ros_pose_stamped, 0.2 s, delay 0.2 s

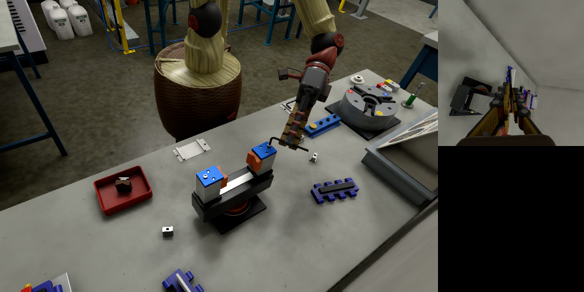R 558 -288 238, 21 -84 -50, 11 -49 87, 4. Camera 684 -769 692, -39 56 -73, 78 63 7
pose: {position: {x: 0.5584, y: -0.2880, z: 0.2376}, orientation: {x: 0.860, y: 0.101, z: 0.061, w: 0.497}}
gripper: {position: 0.0038}

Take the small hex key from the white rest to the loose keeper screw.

pose: {position: {x: 0.5587, y: -0.2884, z: 0.2358}, orientation: {x: 0.862, y: 0.099, z: 0.061, w: 0.493}}
gripper: {position: 0.0188}
